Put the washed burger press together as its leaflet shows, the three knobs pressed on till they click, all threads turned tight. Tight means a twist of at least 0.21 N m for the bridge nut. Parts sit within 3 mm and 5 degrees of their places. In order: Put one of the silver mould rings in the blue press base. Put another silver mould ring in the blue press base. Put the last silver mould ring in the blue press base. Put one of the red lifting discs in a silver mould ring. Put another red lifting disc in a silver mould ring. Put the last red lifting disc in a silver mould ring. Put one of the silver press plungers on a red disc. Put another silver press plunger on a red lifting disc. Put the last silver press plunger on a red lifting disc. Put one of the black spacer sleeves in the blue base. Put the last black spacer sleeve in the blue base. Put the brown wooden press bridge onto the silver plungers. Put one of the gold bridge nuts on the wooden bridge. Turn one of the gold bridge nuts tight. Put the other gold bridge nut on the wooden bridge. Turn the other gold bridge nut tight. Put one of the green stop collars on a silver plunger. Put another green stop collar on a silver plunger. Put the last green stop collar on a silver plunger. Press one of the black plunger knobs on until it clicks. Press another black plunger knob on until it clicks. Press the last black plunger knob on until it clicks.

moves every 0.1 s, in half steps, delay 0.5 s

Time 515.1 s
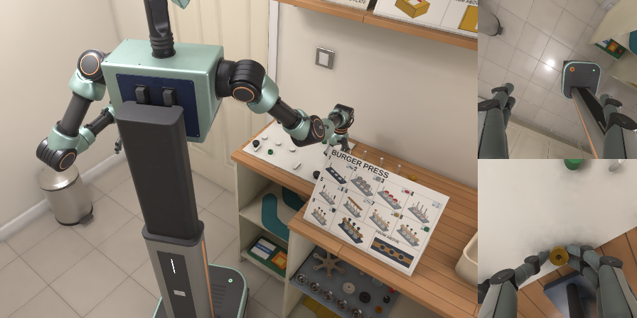C541 R600793586500600500591500540030t500476645i512523647m488523647e555709525 L384768572500600500598500479126t500575645i512426647m488426647e345710502

R498498499t500512496i500491497m500491497
hold
Rt500511496i500491497m500490497
R498494499500496500500
R498476499500478500500i500491497
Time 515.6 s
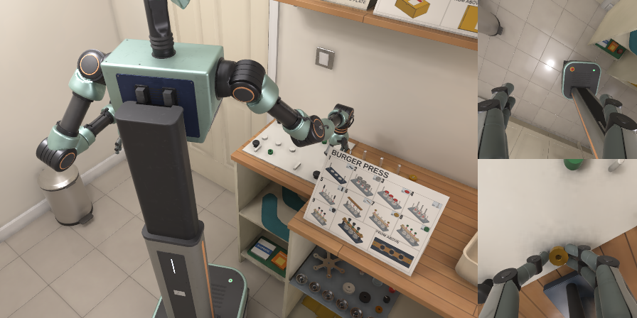C541 R600793586500600500591500540024t500479646i512520647m488520647e555709525 L384768572500600500598500479126t500575645i512426647m488426647e345710502

R499460497500456500500
R499458497500438500500
R499462497500426500500
R498466499500420500500
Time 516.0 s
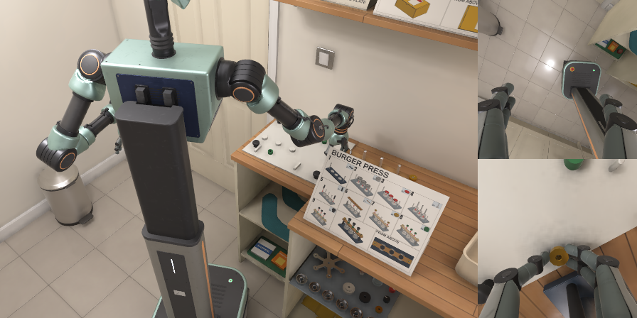C541 R600793586500600500591500541021t500481646i512519647m488520647e555709525 L384768572500600500598500479126t500575645i512426647m488426647e345710502

R498470499499418502500
R498472499499420502500
R498472499500418500500
R499472497500418500500
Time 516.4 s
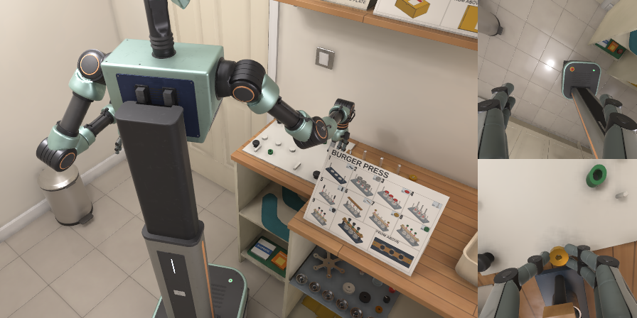C541 R600785586500600500570500572021t500481646i512519646m488519647e557708522 L384768572500600500598500479126t500575645i512426647m488426647e345710502

R499474497502418501500
R500476496500418500500
R503476492500420500500
R505476492500418500500
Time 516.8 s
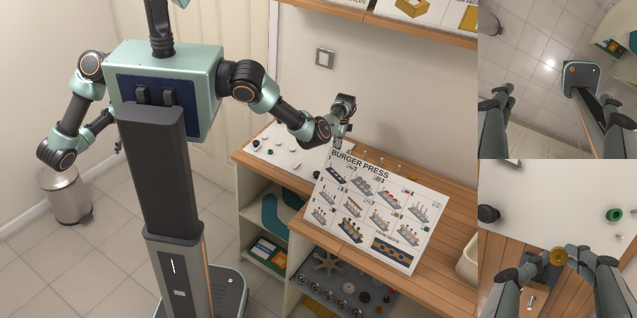C541 R600779586500600500514500599021t500481646i512519646m488519647e559707520 L384768572500600500598500479126t500575645i512426647m488426647e345710502

R508478491500420500500
R510478488500418500500
R511480486499418502500
R512484484500416500500
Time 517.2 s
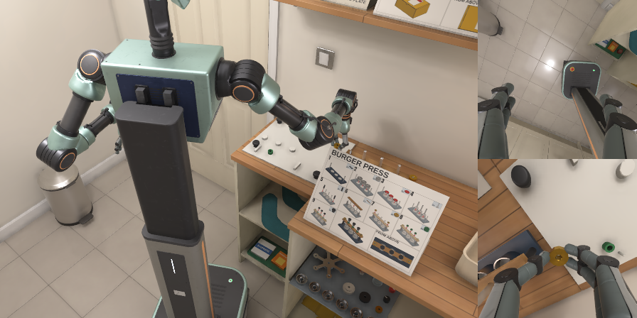C541 R601774585500600500453500588021t500481646i512519646m488519647e561705517 L384768572500600500598500479126t500575645i512426647m488426647e345710502

R515484484500416500500
R515484481500420500500
R519484479500420500500
R522482476500418500500
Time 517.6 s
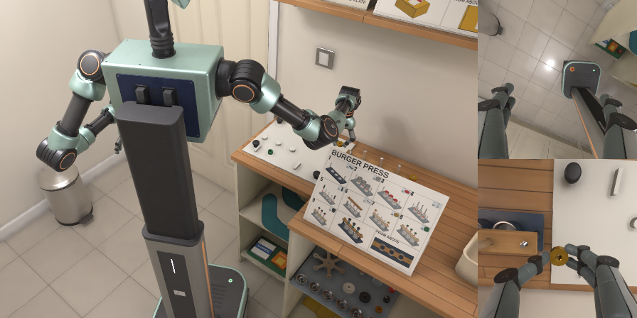C541 R603770583500600500411500545021t500481646i512519646m488519647e563703515 L384768572500600500598500479126t500575645i512426647m488426647e345710502

R522480476500424500500
R512486484502454501500
R502494494502484501500
hold
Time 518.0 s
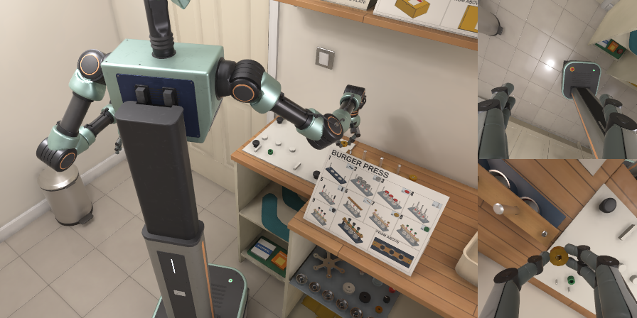C541 R607767580500600500401500485021t500481646i512519646m488519647e566700512 L384768572500600500598500479126t500575645i512426647m488426647e345710502

hold
hold
hold
R506506487
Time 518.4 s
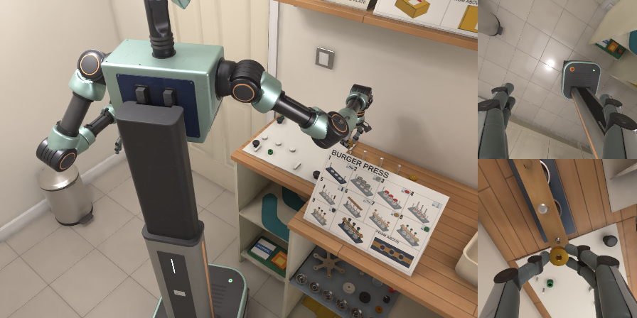C541 R611764576499600500417499444021t500481646i512519646m488519647e569696509 L384768572500600500598500479126t500575645i512426647m488426647e345710502

R511514479498500499500
R509512482
R502506494
hold
